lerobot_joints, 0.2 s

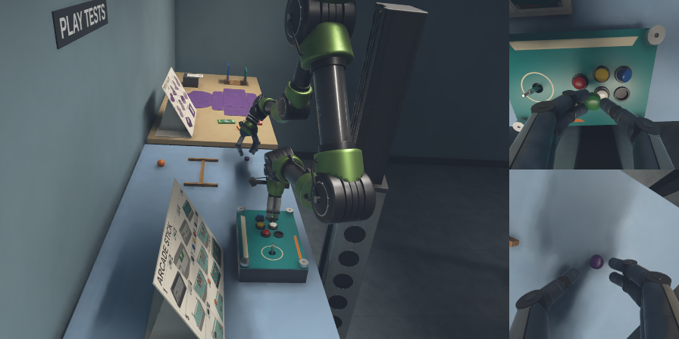R joints 63 9 70 38 -93 69, 321 -550 47, 0 0 -100, -71 -71 0, 42, tips 0 -30 146, 12 29 146, -12 29 147. L joints -64 -42 124 17 -45 152, 136 53 123, 1 0 -100, 10 -99 0, 14, tips 0 16 145, 12 -15 146, -12 -15 146. Torso joints 844. Base. Camera 81 1106 820, 10 -88 -46, -98 -16 8
{"right_j1.pos": 63.2, "right_j2.pos": 8.9, "right_j3.pos": 70.2, "right_j4.pos": 37.7, "right_j5.pos": -93.1, "right_j6.pos": 69.3, "right_grip.pos": 33, "right_thumb_x.pos": 0.0, "right_thumb_y.pos": -30.0, "right_thumb_z.pos": 145.5, "right_index_x.pos": 11.5, "right_index_y.pos": 28.7, "right_index_z.pos": 146.3, "right_middle_x.pos": -11.5, "right_middle_y.pos": 28.9, "right_middle_z.pos": 146.6, "left_j1.pos": -64.4, "left_j2.pos": -42.3, "left_j3.pos": 124.0, "left_j4.pos": 17.4, "left_j5.pos": -44.9, "left_j6.pos": 151.9, "left_grip.pos": 11, "left_thumb_x.pos": 0.0, "left_thumb_y.pos": 16.2, "left_thumb_z.pos": 145.2, "left_index_x.pos": 11.5, "left_index_y.pos": -15.0, "left_index_z.pos": 146.4, "left_middle_x.pos": -11.5, "left_middle_y.pos": -15.3, "left_middle_z.pos": 146.4, "t1.pos": 843.8, "forward.pos": 0.0, "left.pos": 0.0, "turn_left.pos": 0.0}

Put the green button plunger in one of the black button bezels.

{"right_j1.pos": 63.2, "right_j2.pos": 9.0, "right_j3.pos": 70.2, "right_j4.pos": 37.7, "right_j5.pos": -93.1, "right_j6.pos": 69.2, "right_grip.pos": 33, "right_thumb_x.pos": 0.0, "right_thumb_y.pos": -29.9, "right_thumb_z.pos": 145.4, "right_index_x.pos": 11.5, "right_index_y.pos": 28.3, "right_index_z.pos": 146.2, "right_middle_x.pos": -11.5, "right_middle_y.pos": 28.4, "right_middle_z.pos": 146.5, "left_j1.pos": -75.1, "left_j2.pos": -46.1, "left_j3.pos": 125.1, "left_j4.pos": 12.8, "left_j5.pos": -40.2, "left_j6.pos": 160.2, "left_grip.pos": 0, "left_thumb_x.pos": 0.0, "left_thumb_y.pos": 3.4, "left_thumb_z.pos": 139.9, "left_index_x.pos": 11.5, "left_index_y.pos": -3.7, "left_index_z.pos": 141.8, "left_middle_x.pos": -11.5, "left_middle_y.pos": -4.1, "left_middle_z.pos": 142.5, "t1.pos": 843.8, "forward.pos": 0.1, "left.pos": 0.0, "turn_left.pos": 0.0}
